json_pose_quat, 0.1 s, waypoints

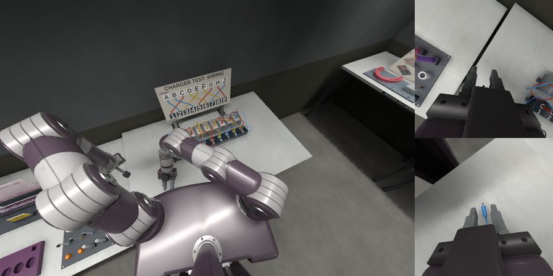R 231 184 53, -59 12 -80, 20 98 0, 32. L 364 424 184, 37 28 -88, 61 -80 0, 32. Base. Camera 10 -7 904, 52 -8 -85, -15 -99 0
{"right": {"position": [0.231, 0.184, 0.053], "rotation": [0.317, -0.098, -0.943, -0.031], "gripper": 0.032}, "left": {"position": [0.364, 0.424, 0.184], "rotation": [0.077, -0.920, -0.311, -0.228], "gripper": 0.032}, "base": [0.000, 0.000, 0.000]}

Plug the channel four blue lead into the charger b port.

{"right": {"rotation": [0.318, -0.099, -0.943, -0.031]}, "left": {"position": [0.365, 0.423, 0.184], "rotation": [0.076, -0.921, -0.305, -0.229]}}
